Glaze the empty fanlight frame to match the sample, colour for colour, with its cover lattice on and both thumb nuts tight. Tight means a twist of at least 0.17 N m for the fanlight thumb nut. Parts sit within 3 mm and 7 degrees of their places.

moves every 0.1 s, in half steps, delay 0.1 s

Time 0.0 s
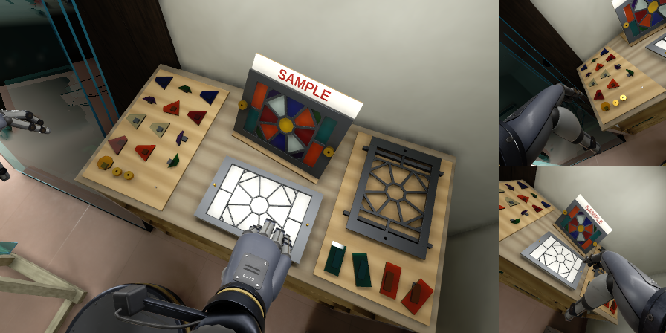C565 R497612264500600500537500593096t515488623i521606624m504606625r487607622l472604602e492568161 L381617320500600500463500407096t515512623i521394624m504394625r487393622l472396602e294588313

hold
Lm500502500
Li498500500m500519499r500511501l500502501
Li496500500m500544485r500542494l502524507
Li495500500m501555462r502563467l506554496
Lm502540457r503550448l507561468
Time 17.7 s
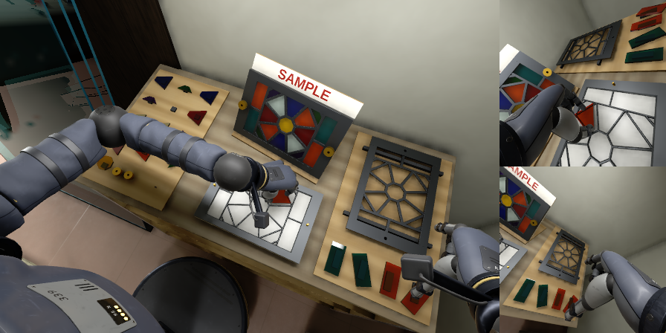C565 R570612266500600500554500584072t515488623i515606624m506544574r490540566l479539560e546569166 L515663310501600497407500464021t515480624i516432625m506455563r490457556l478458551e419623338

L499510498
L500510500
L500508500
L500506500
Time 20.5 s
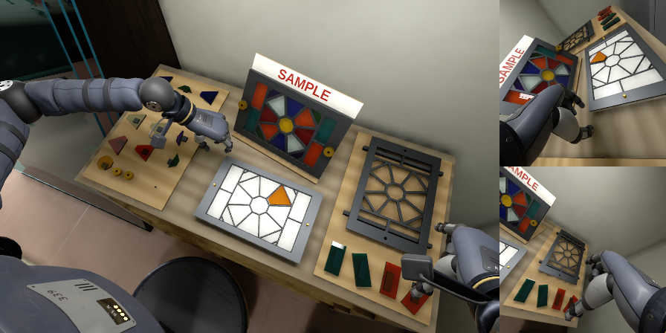C565 R570612266500600500554500584072t515488623i515606624m506544574r490540566l479539560e546569166 L471659346500600499401501513024t515481624i515426625m506457574r490460566l479461559e368613348

L439502605502528501500
L448504594502524499500
L459508581500520500500
L472512560501514502500
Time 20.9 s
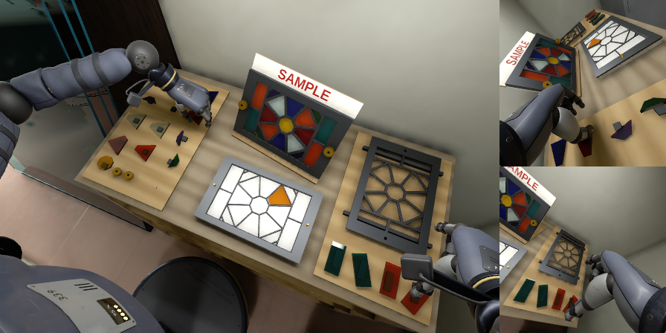C565 R570612266500600500554500584072t515488623i515606624m506544574r490540566l479539560e546569166 L458660369501600500405501532024t515481624i515426625m506457574r490460566l479461559e364613347

L485518536502508501500
L494518516
hold
hold
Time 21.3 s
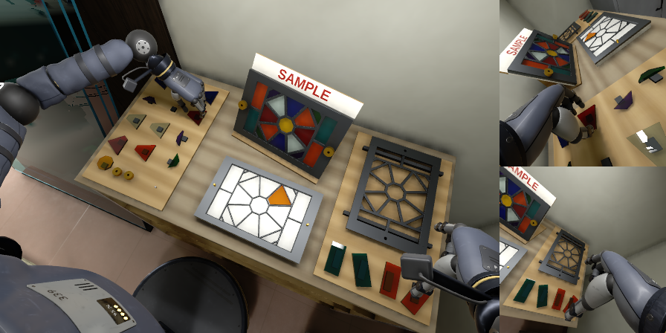C565 R570612266500600500554500584072t515488623i515606624m506544574r490540566l479539560e546569166 L453663377500600500408500539024t515481624i515426625m506457574r490460566l479461559e367614347

hold
L500508500t500506500i500494500
L499514502e502500501
L500516500e502498501
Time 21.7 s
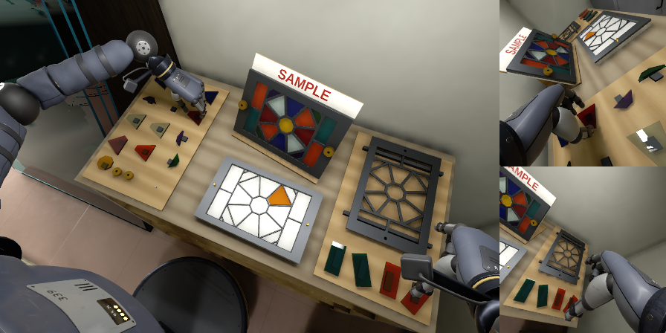C565 R570612266500600500554500584072t515488623i515606624m506544574r490540566l479539560e546569166 L453664378500600500408500539026t515482624i515424625m506457574r490460566l479461559e367614347

L500510500
L500506500
hold
hold
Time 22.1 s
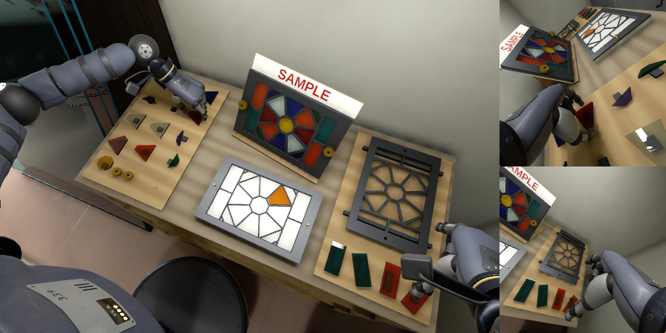C565 R570612266500600500554500584072t515488623i515606624m506544574r490540566l479539560e546568166 L453667378500600500408500539033t515486624i515420625m506457574r490460566l479461559e367614347

Lt500494500i499504500
Li499505500
Lt500494500i500505500
Lt500496500i500505500
Lt500501500i501500500
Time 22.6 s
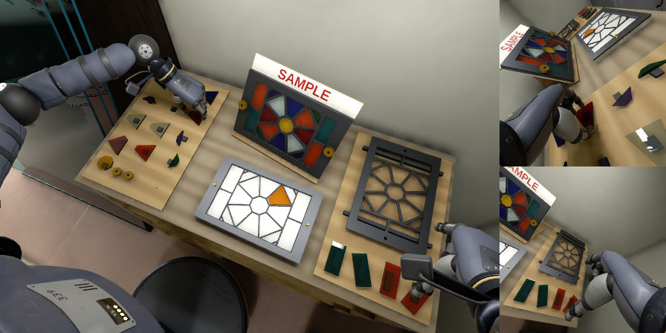C565 R570612266500600500554500584072t515488623i515606624m506544574r490540566l479539560e546568166 L453667378500600500408500539026t515481624i515424625m506457574r490460566l479461559e367614347

Lt501496499i501505499r500500499
Lt501491499i501509499m500500497r500500497l501499498
Lt501490499i501510499
L500500500t501491499i501509499m500500497r500500497l501500497
L500498500t501490498i501509498m500500497r500500497l500500498
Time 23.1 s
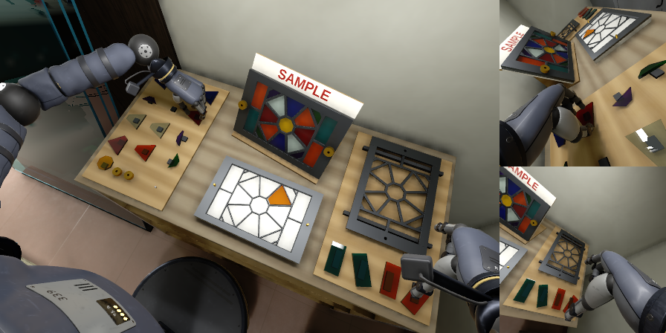C565 R570612266500600500554500584072t515488623i515606624m506544574r490540566l479539560e546568166 L453666378500600500408500539019t515477624i516429625m506457572r490460564l479460558e367614347

Li501510498m500500497r500500497l500500498
L500496500m500500497r500500497l500500498
L500494500t500490498m500500497r500500497l500499498
L500488500
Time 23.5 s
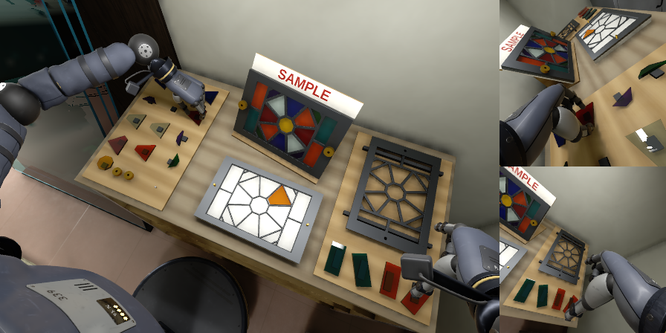C565 R570612266500600500554500584072t515488623i515606624m506544574r490540566l479539560e546569166 L453666378500600500408500539019t516477624i516429625m506457568r490460560l479460555e367614347

L500482500m500500497r500499498l500499498
L500476500
L500474500
L498484499m500499498r499499499l500499498
